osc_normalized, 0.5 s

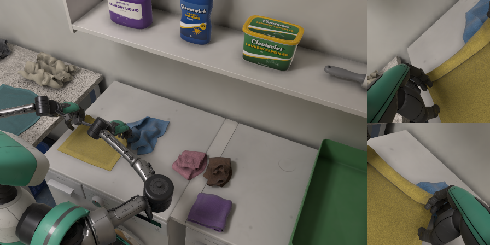R 566 -38 903, 5 0 -100, 100 5 5, 38, tips 15 20 124, 21 73 125, 4 73 125, -13 74 122, -27 75 109. L 569 166 903, 5 -1 -100, -100 9 -5, 38, tips 15 -21 125, 21 -73 126, 4 -73 125, -13 -74 122, -28 -75 109. Base. Camera -224 -719 2066, 62 30 -72, 44 -90 0

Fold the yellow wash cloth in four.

[-0.004, -0.001, -0.071, 0.002, -0.001, -0.018, 0.21, 0.000, 0.000, 0.000, 0.000, 0.000, 0.000, 0.000, 0.000, 0.000, 0.000, 0.000, 0.000, 0.000, 0.000, 0.000, -0.004, -0.004, -0.060, -0.001, -0.003, 0.017, 0.21, 0.000, 0.000, 0.000, 0.000, 0.000, 0.000, 0.000, 0.000, 0.000, 0.000, 0.000, 0.000, 0.000, 0.000, 0.000, 0.000, 0.000, 0.000]
